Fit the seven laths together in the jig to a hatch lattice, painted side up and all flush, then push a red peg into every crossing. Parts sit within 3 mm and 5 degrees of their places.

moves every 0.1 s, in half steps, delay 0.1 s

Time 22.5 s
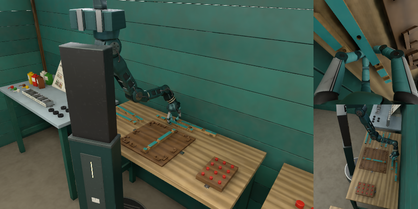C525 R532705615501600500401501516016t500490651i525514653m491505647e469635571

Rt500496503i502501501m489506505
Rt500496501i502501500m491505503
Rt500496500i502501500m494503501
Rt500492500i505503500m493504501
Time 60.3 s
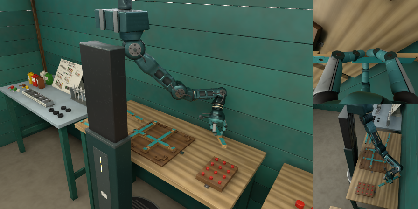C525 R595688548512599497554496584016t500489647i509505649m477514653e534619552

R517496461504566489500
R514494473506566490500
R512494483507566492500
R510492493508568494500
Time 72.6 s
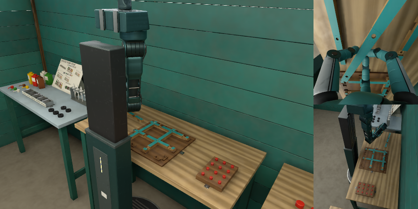C525 R432687609499600500591501540017t500473653i510506648m490506649e468644555

Ri499487496m504484493 B476500499
Ri500487496m504485494 B460500496
Ri500487497m504485494 B451501494
Rt500528486i500487497m504485494 B451501494
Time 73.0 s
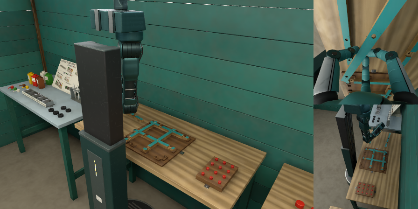C525 R426687600499600499591501541017t500473653i510506648m490506649e462644548

Ri500487497m504485494 B458501496
Ri500487496m504485494 B472500498
Ri500487496m504485494
R508502512t500528485i500487496m504485494
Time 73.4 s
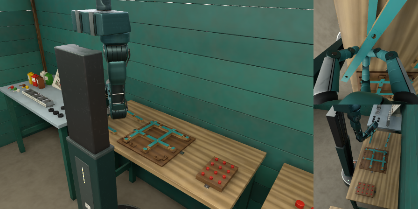C525 R415686587500600501592500540017t500473653i511506648m490506649e452644534

Ri500487497m504485494
Ri500487497m504485494
Ri500487497m504485494
Ri500487497m504485494
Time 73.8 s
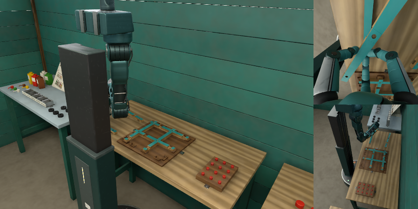C525 R417687588499600500592501539017t500473652i511506648m490506649e452644534

Ri500487497m504485494
Ri500487497m504485494
Ri500487497m504485494
Ri500487497m504485494
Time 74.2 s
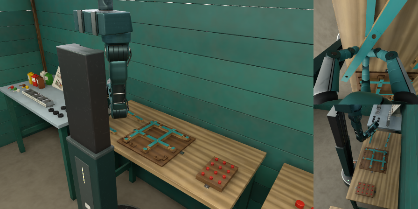C525 R416687588499600500592501540017t500473652i511506648m490506649e452644534

Ri500487497m504485494
R493498523502496499500i500487497m504485494
R485500561504488498500i500487497m504485494
R485500598503482496500i500487497m504485494
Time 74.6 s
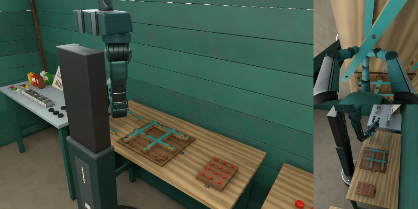C525 R416687591500600501591500542017t500473652i511506648m490506649e451644535

R490500621505476496500i500487497m504485494
R502498628507472497500i500487497m504485495
R517498627510468497500i500487497m504485495
R540498614512464497500i500487497m504485494
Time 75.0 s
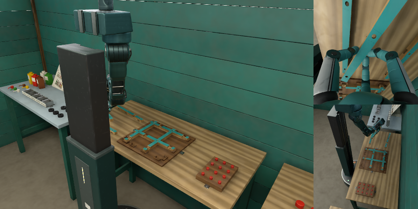C525 R415687617502600504582496558017t500473652i511506648m490506649e445636558

R560498600512464497500i500487497m504485494
R580500583512464497500i500487497m504485494
R597500571509464496500i500487497m504485494
R610500553506464495500i500487497m504485494
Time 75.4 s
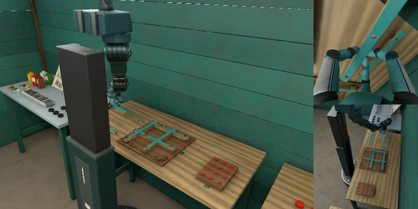C525 R429687637502599513563489576017t500473652i511506648m490506649e447623577

R619498540505464496500i500486497m504485494
R627500523505466496500i500486497m504485494
R630500512503468496500i500486497m504485494
R631502499502470495500i500486497m504485494
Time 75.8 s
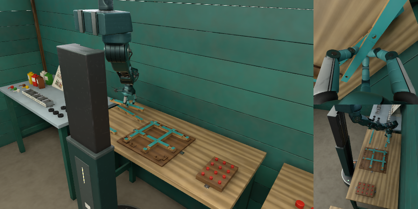C525 R454687645501599516542485589017t500473652i511506648m490506649e457613586

R629500491499470494500i500486497m504485494
R626502481499472494500i500486497m504485494
R627500474500474496500i500486497m504485494
R625502464498474496500i500486497m504485494
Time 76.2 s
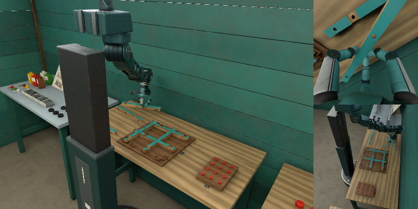C525 R482687642501599517521484596017t500473652i511506648m490506649e470609588

R621500457497474495500i500486496m504485494
R617500448497474495500i500486496m504485494
R615502440496476497500i500486496m504485494
R612502432496476497500i500486497m504485494
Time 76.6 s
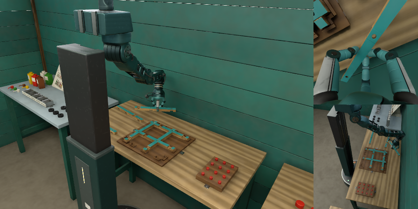C525 R508688632500599515502485599017t500473652i511506648m490506649e482611583

R606500426496474497500i500486497m504485494
R598500417496474497500i500486497m504485494
R592500411496474497500i500486497m504485494
R583502402495474498500i500486497m504485494
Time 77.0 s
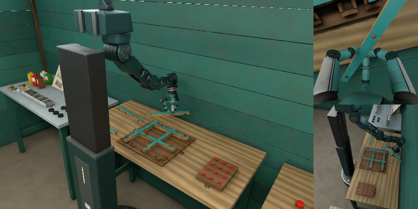C525 R530688616498599513484487598017t500473652i511506648m490506649e491616574

R574502395495472498500i500486496m504485494
R561500388496472500500i500486496m504485494
R547500382496470500500i500486496m504485494
R528502375495468498500i500486497m504485494
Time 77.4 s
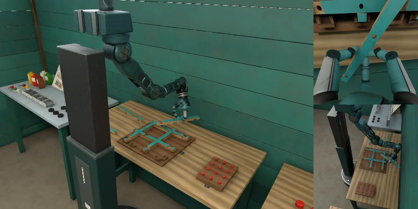C525 R545688593496599509464490593017t500473652i511506648m490506649e494625560

R510502370495466498500i500486497m504485494
R487502373494464496500i500486497m504485494
R465502377494462496500i500486497m504485494
R442502386493462495500i500486496m504485494
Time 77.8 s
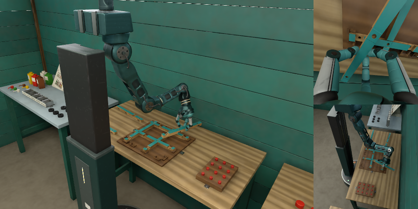C525 R544688563496600504439494579017t500473652i511506648m490506649e482640537

R428506397495460494500i500486496m504485494
R433520421496466495500i500486496m504485494
R449536449496478497500i500486497m504485494
R473534476496488497500i500486497m504485494
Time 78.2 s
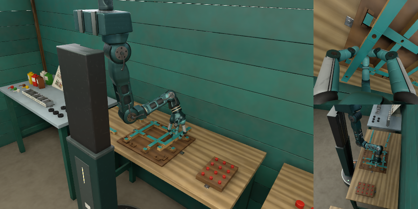C525 R532691546498600500423499563017t500473652i511506648m490506649e466645525

R490518494i500486497m504485494
Ri500486497m504485494
Ri500486496m504485494
R500498500i500486496m504485494
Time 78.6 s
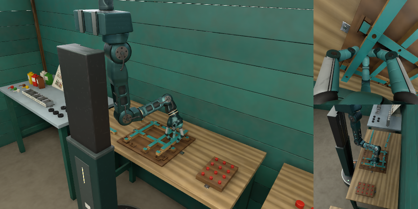C525 R530695544499600499420500561017t500473652i511506648m490506649e460646522

R499502498i500486496m504485494
R500506500498500501500i500486497m504485494
R500512500i500486497m504485494
R503512501i500486497m504485494
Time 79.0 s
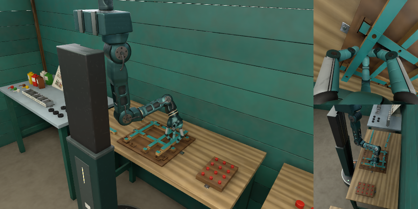C525 R530696544499600498420500561017t500473652i511506648m490506649e460646522

R502512499i500486497m504485494
R500510500500502500500i500486496m504485494
R497510499i500486496m504485494
R500510500i500486496m504485494
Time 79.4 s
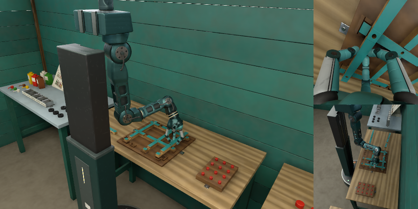C525 R530699544499600498421500561017t500473652i511506648m490506649e460646522

R500512500i500486497m504485494
R500512500i500486497m504485494
R500512500i500486497m504485494
R500510500i500486496m505485494
